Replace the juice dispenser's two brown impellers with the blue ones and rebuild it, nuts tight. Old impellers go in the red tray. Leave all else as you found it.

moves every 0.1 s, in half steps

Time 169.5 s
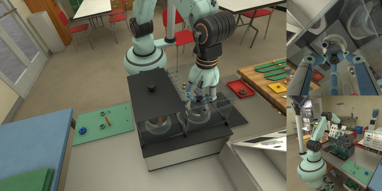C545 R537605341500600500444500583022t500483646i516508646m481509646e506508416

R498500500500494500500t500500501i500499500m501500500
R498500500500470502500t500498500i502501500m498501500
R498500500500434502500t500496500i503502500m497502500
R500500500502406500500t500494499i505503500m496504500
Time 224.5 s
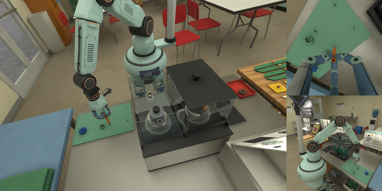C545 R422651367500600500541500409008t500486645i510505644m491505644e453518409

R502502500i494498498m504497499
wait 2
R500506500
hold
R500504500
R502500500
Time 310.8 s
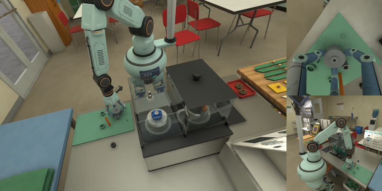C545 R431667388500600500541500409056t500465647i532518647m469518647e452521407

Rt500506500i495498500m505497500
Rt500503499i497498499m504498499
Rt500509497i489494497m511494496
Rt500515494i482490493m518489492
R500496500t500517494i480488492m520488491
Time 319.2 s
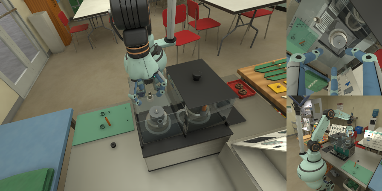C545 R487583334500600499542499409066t500459647i536521646m465520647e487502419

R402448501
R390480499
R386508500
R392538501
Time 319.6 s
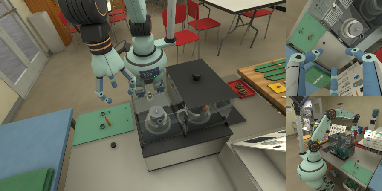C545 R462580334501600499542499409066t500459647i536521646m465520647e479502419

R404564500
R420586499
R435600498500500502500
R449608500
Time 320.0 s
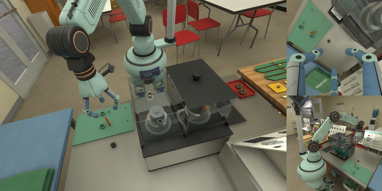C545 R446600334500600500542500409066t500459647i536521646m465520647e471508414

R459610500
R467614500
R473618499
R475616499
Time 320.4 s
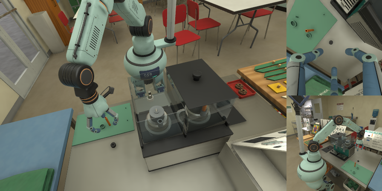C545 R439625334500600500542500409066t500459647i536521646m465520647e466517406

R475616499
R478618500
R480618500
R484610499
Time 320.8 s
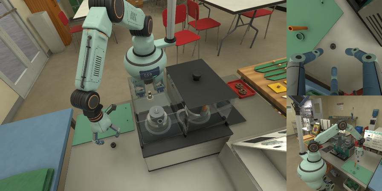C545 R434651334500600500542500409066t500459647i536521646m465520647e461531397

R485600499
R492580500
R498554498
R500526500
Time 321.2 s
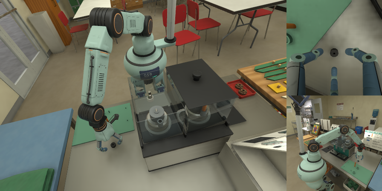C545 R432666334500600500542500409066t500459647i536521646m465520647e458542392

hold
hold
hold
R500512500t500506500i495497500m505497500
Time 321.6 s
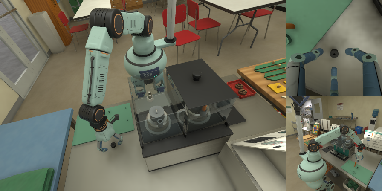C545 R432666334500600499542500409066t500459647i535521646m465520647e458543392

R500524500t500512500i490494500m510494500
R500528500t500505500i496498500m504498500
R500524500t500505499i494496499m507496498
R500514500t500503500i497498500m504498500
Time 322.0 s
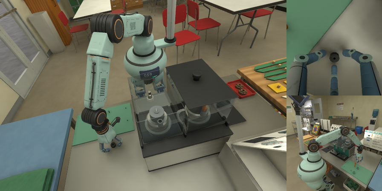C545 R432672334500600500542500409049t500467646i529517646m472516646e457547391

Rt500505499i495497499m506497499
Rt500510497i489493496m511493496
Rt500502500i497498500m503498500
Rt500501502i500500502m501500502
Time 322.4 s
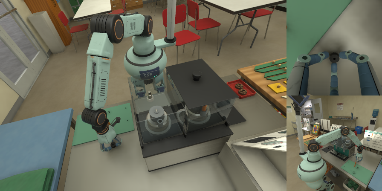C545 R432672334500600499542500409032t500475645i521512645m480511645e457547391

Rt500501502i500500503m500500503
Rt500503501i498499501m502499501
Rt500505500i496498500m504497500
Rt500505500i495497500m505497500
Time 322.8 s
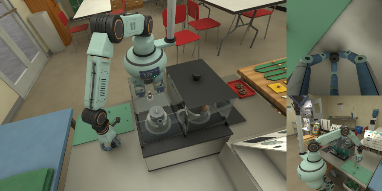C545 R432672334500600499542500409027t500478647i519511647m482510647e457547391

Rt500506500m505497500
Rt500503500i495497500m502499500
Rt500505498i494497497m506497497
Rt500509495i488493493m513493493
Rt500513493i483490490m518490490
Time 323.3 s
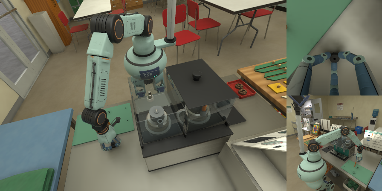C545 R432672334500600500542500409022t500481647i517510647m484509647e457547391

R500496500i484491491m517490490
R502478500502494500500
R504454499502484500500m516491491
R510424500500466500500
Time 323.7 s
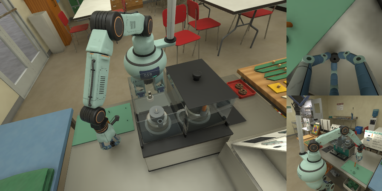C545 R433667334500600500547500412021t500482646i517510646m484508646e458543392

R518404500500450500500
R524390499502442500500
R527388501502442500500
R528382499502442500500
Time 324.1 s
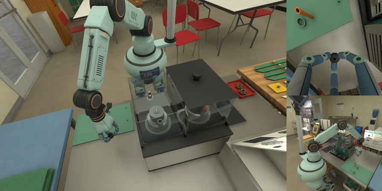C545 R437644334500600500578500437021t500482646i517510646m484508646e463528398

R531382500502442500500
R531386500502442498500
R531384500502442498500
R531386500500442500500
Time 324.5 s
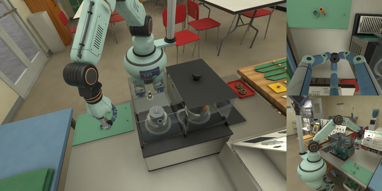C545 R444618334500600500597500477021t500482646i517510646m484508646e468515407

R535388499500442500500
R538388499502444500500i484490491m517492491
R543390500502442500500
R551404500502442500500
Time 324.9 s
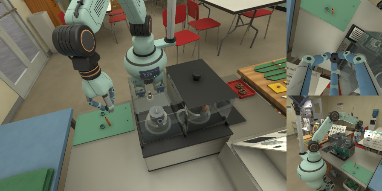C545 R453593333500600500598500522021t500482646i517510646m485509646e474506415

R559422499500444500500
R575450498500442500500
R589476499502442500500
R606492500502442498500
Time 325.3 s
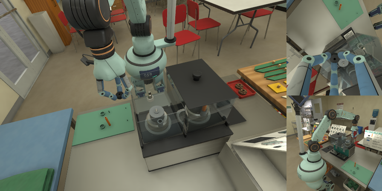C545 R469581333499600500579500561021t500482646i517510646m485509646e480503418

R612502499500444498500
R604516498500444500500
R587536499500442500500
R559560499500442498500
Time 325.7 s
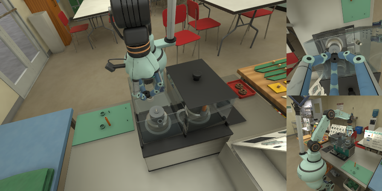C545 R491585333499600500545500589021t500482646i517510646m485509646e488503418

R530572498500446498500
R512564500500462498500
R504544499500482498500
R500524500
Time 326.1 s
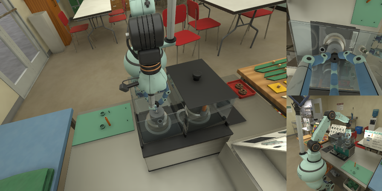C545 R496598333500600500518500598021t500482646i517510646m485509646e490506415

R498508502500500500500
hold
R500498500
hold
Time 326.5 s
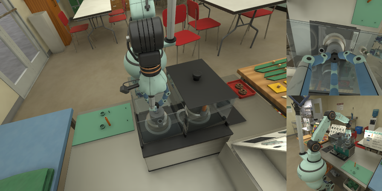C545 R495599333500600500518500598021t500482646i517510646m485509646e490506415

R502502500
hold
R502506500
R502508500
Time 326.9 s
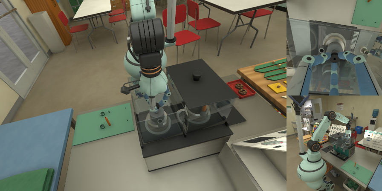C545 R496600333500600500518500598021t500482646i517510646m485509646e490506415

R500510500
R500508500
R500508500
R500510500
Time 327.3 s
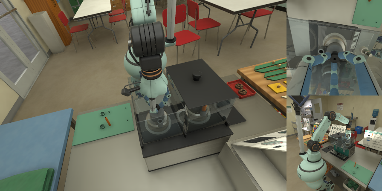C545 R496602333500600500518500598021t500482646i517510646m485509646e490507414

R500510500
R500510500
R500510500
R500510498
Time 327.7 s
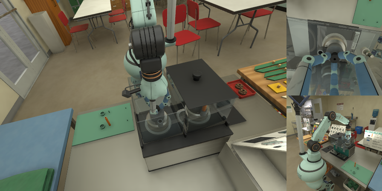C545 R496604333500600500518500598021t500482646i517510646m485509646e490507413

R500500500
hold
hold
hold
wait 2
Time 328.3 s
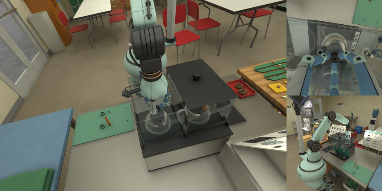C545 R496604333500600500518500598021t500482646i517509646m485509646e490507413

R500500498500550500500t500511495m517493491
R500500498500600500500
R498500498500618500500
R498500500500616500500i482493490m515490491
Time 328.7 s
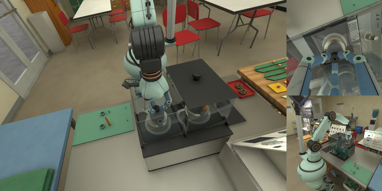C545 R496604333500600500570500571021t500482646i518508646m486511646e490507413

R498500500500616500500
R498500500500618500500
R500500500500618500500
R500500502500618500500
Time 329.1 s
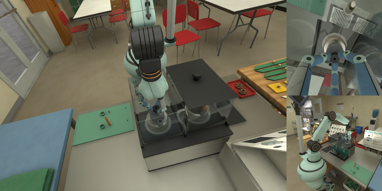C545 R495604333500600500600500490021t500482646i518508646m486510646e490507414

R500500502500618500500i481494491
R500500502500620500500
R500500502502620500500
R500500500502616500500
